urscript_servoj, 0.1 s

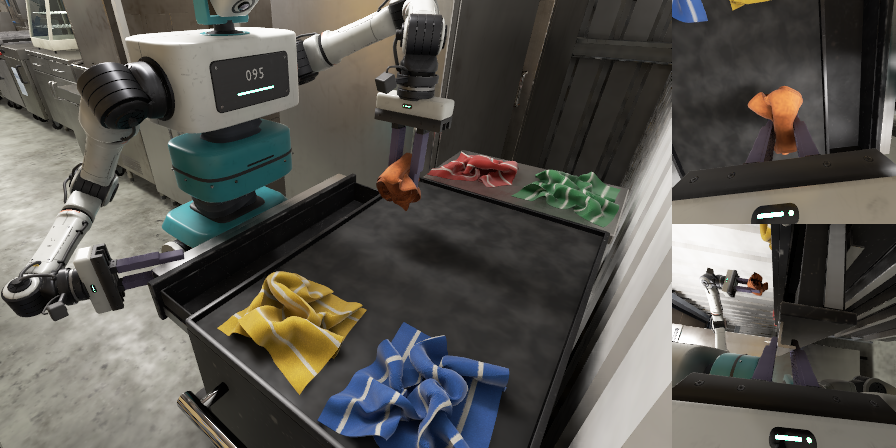R joints -45 1 50 108 -60 107 -13, 158 -260 916, 50 87 0, 0 0 -100, 24. L joints 116 20 -108 86 -64 81 -29, 481 59 1066, 0 -5 -100, -100 0 0, 29. Torso joints 401. Base. Camera 780 -538 1382, -52 67 -53, 79 61 0
servoj([-0.7791, 0.0185, 0.8646, 1.8770, -1.0465, 1.8709, -0.2271]) # right
rq_move(207) # right
servoj([2.0197, 0.3424, -1.8810, 1.5044, -1.1116, 1.4168, -0.5057]) # left
rq_move(197) # left
set_torso([0.401])
set_base([0.000, 0.000, 0.0000])

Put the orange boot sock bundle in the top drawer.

servoj([-0.8197, 0.0060, 0.8829, 1.8830, -1.0329, 1.9032, -0.2602]) # right
rq_move(255) # right
servoj([2.0210, 0.3457, -1.8812, 1.5100, -1.1126, 1.4150, -0.5040]) # left
rq_move(199) # left
